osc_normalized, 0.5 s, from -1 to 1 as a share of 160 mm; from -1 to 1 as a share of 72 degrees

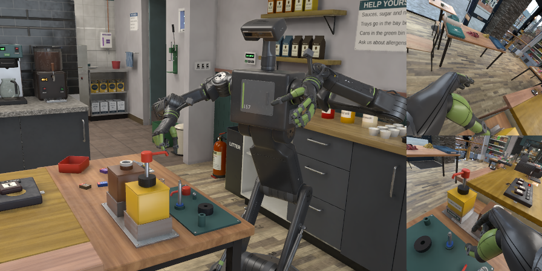R 501 -127 199, 7 41 -91, 100 -4 6, 17, tips 15 24 124, 15 69 125, 6 44 74, -10 41 66, -21 39 59. L 457 312 413, 73 -51 -45, -47 -86 21, 96, tips 15 12 123, 21 -106 124, 4 -106 125, -13 -107 122, -28 -104 102. Base. Camera 1509 837 613, -76 -61 -24, -63 78 2

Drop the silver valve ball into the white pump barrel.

[-0.337, 0.228, -0.579, -0.143, 0.007, 0.175, 0.62, 0.001, -0.008, 0.005, 0.001, 0.013, 0.006, 0.000, 0.000, 0.000, 0.001, -0.005, 0.004, 0.000, 0.000, 0.000, 0.000, 0.002, -0.001, 0.000, 0.000, 0.000, -1.00, 0.000, 0.000, 0.000, 0.000, 0.000, 0.000, 0.000, 0.000, 0.000, 0.000, 0.000, 0.000, 0.000, 0.000, 0.000, 0.000, 0.000, 0.000]
